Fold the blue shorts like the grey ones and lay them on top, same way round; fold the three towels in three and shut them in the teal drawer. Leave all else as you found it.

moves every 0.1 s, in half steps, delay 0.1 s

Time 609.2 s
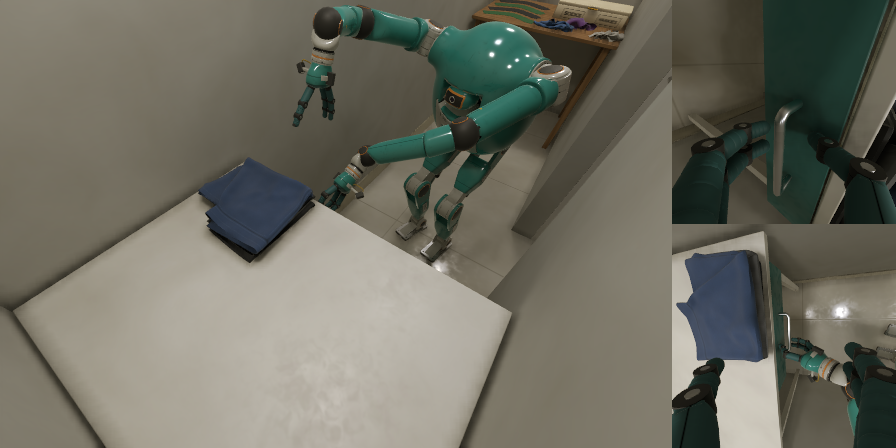C550 R484617454484596478559527576126t500425646i512573646m488574646e519580533 L491688430436556448465418454042t500535648i512477647m488477647e592621439

L517484514t500490498
L517484514t500491498
L517484514t500494498
L517484514t500497499
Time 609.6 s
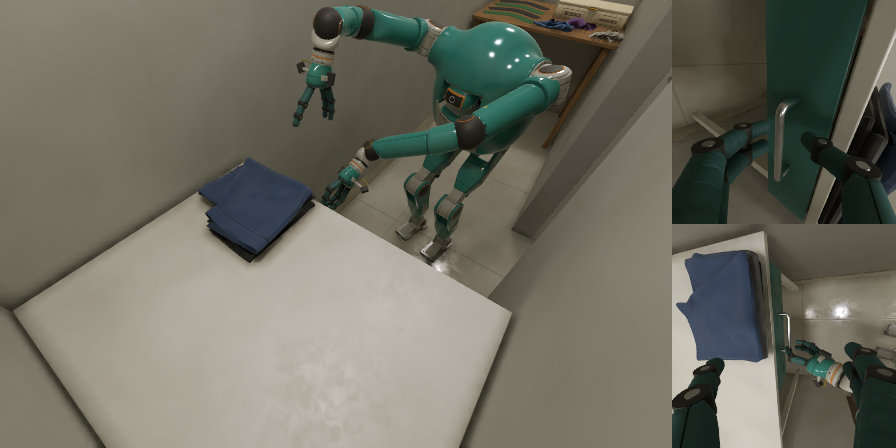C550 R484617454484596478559527576126t500425646i512573646m488574646e519580533 L495685433436556448465418454032t500526646i512477647m488477647e594618436

L518484512501498498500
L518484512
L519484511502498497500
L518486510
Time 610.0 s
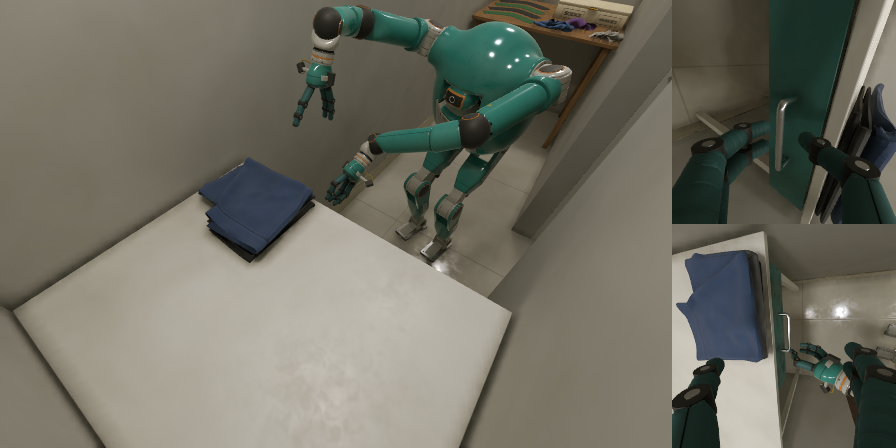C550 R484617454484596478559527576126t500425646i512573646m488574646e519580533 L499681435437558448465419453031t500524645i512477647m488477647e595614433

L518488510e503480492
L518488510501498496500e502480494
L516488509
L516490509
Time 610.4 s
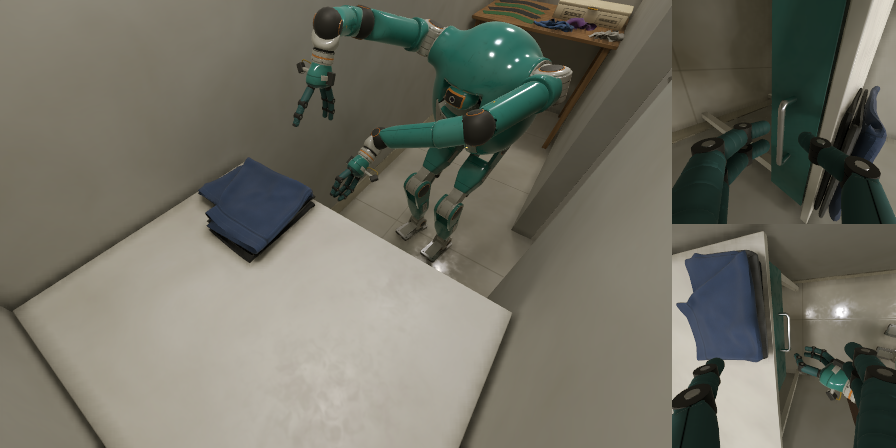C550 R484617454484596478559527576126t500425646i512573646m488574646e519580533 L503679438439559448463420452031t500524645i512477647m488477647e595611431

L514490507503500499500
L508494503
L503498499
hold
